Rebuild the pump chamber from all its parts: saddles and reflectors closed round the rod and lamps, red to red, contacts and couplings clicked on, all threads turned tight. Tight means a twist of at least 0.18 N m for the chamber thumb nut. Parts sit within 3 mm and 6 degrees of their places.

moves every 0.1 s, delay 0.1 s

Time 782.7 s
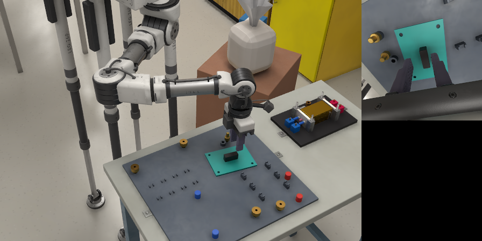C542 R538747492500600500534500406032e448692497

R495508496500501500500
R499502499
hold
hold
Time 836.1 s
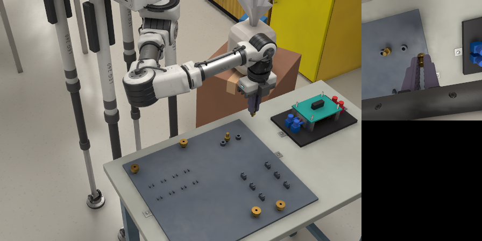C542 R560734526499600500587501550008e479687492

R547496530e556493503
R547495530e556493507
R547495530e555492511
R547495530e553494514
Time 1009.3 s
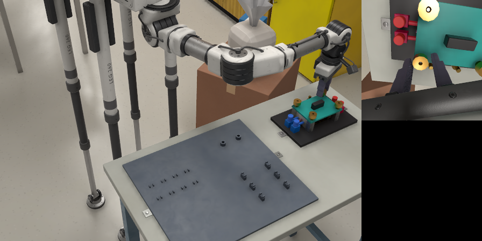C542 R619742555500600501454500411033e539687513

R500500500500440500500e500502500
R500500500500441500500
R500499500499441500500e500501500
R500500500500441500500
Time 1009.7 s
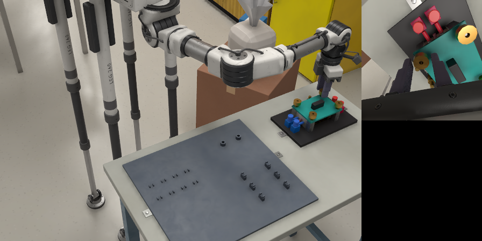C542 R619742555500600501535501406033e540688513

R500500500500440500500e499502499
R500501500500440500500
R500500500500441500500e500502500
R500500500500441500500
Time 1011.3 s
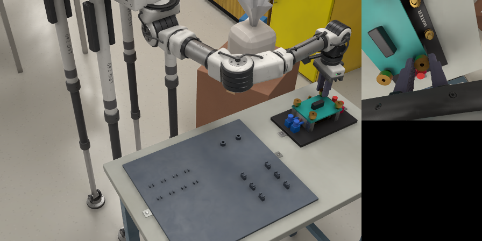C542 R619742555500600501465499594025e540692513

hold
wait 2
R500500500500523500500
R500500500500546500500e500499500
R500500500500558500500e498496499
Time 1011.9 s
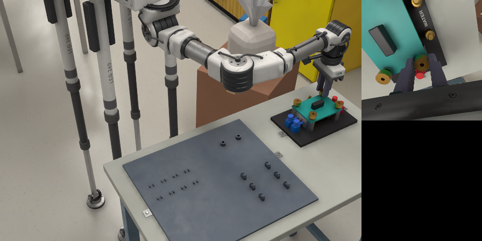C542 R619742555500600501484499599025e540692513

R500500500500559500500
R500500499500560500500e500499500
R500500499500560500500e500498500
R500500499500560500500
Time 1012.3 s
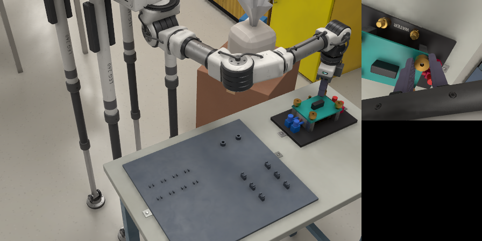C542 R619742555500600501562499578025e540691513

R500500498500560500500e498495499
R499500498500559500500
R499500498500559500500
R499500498499560500500e498497499
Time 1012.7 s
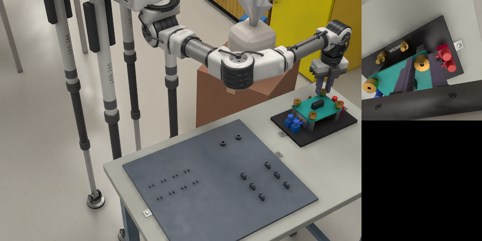C542 R620742556500600501600500507025e540690513

R498500498499560500500
R498500498499560500500e498495499
R497500498499560500500
R497500498500560501500e498496499
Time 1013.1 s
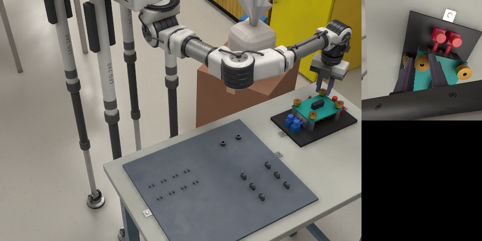C542 R620742556501600501571500430025e540689513

R496500498500559501500
R496500498500559501500e498495499
R496500499500559501500e498495499
R496500499500560501500e499494500
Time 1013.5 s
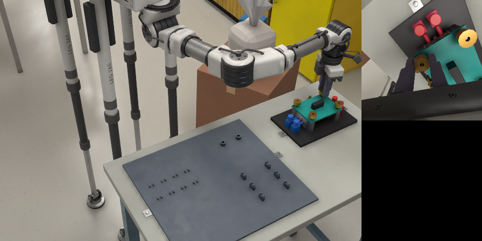C542 R620742555501600500496500400024e540687513

R496500500501558501500e500497500
R500499500500491500500e500501500
hold
R503499498499474499500
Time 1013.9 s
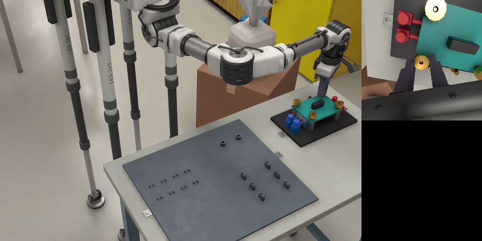C542 R619742555500600501465501406024e539687513

hold
hold
R503499499499506499500
R503499499499513499500
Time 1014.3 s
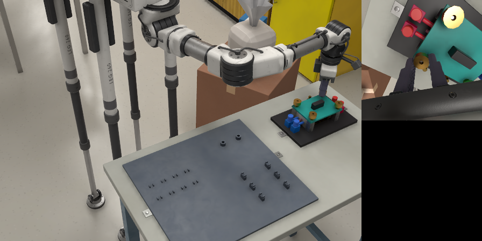C542 R619742555500600501473501404024e540687513

R503499499499516499500
R502499499500516499500
R501499499500516499500
R501499499500517499500e500497500
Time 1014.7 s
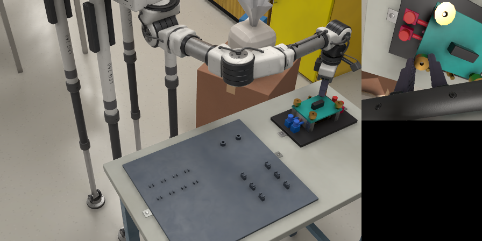C542 R620742555500600500453500412023e540687513

R501499500500517499500
R501499500500517500500
R501499500500513500500
R501499500500509500500
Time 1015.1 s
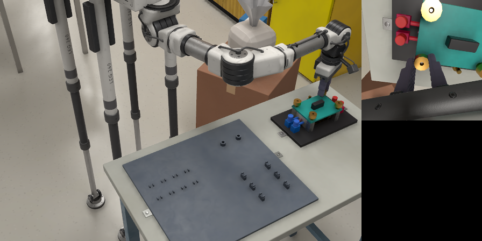C542 R620742555500600500434500425023e540687514

R501499500500507500500
R500500500500500500500
hold
hold
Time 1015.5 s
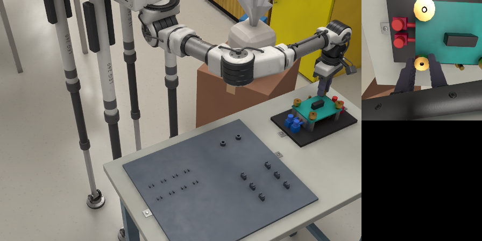C542 R620742555500600500430500428023e540687513

hold
hold
R500500500500502500500
R500500500500505500500
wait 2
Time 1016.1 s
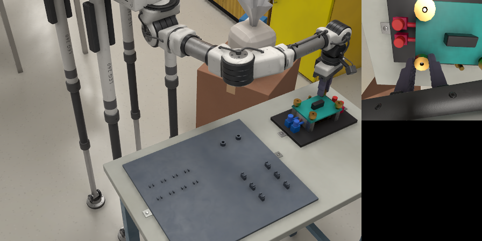C542 R620742555500600500429500430023e540687513

hold
R500500500500502500511
hold
hold
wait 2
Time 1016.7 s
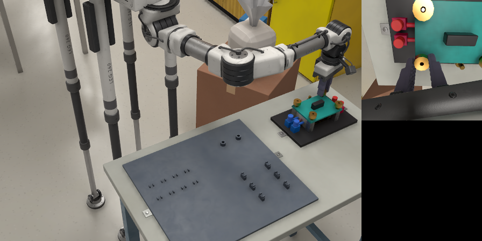C542 R620742555500600500428500431034e540687513

hold
R500493500500500500500
R500480500500499500500
R498465504500498500500e500481503
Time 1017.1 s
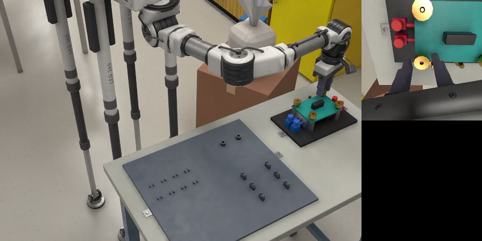C542 R620739555500600500428500431034e540686514

R496454510501497500500e501475505
R494456516501497500526
R492467519500497501500
R493482516500498501500
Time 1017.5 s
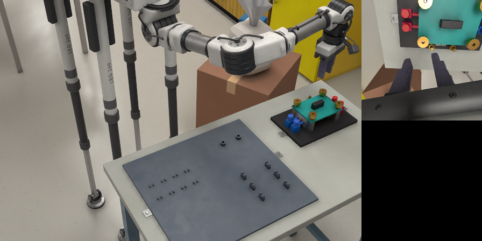C542 R617722561500600501431500428034e540677516

R497492508
R499498502
hold
hold
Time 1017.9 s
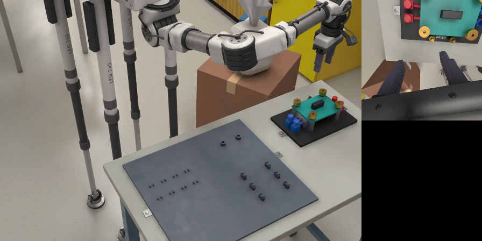C542 R616720563500600501431500427060e541676516

R500501500
hold
hold
hold
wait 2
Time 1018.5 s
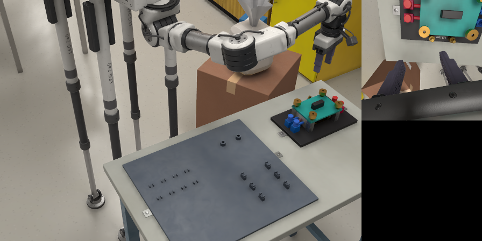C542 R616721563500600501431500427060e541676516

hold
hold
hold
hold
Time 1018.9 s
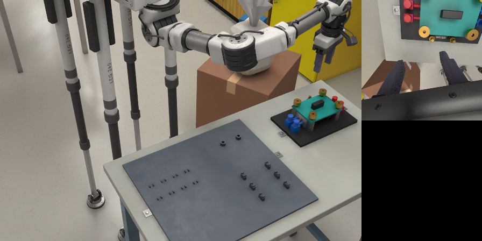C542 R616721563500600501431500427060e541676516

done
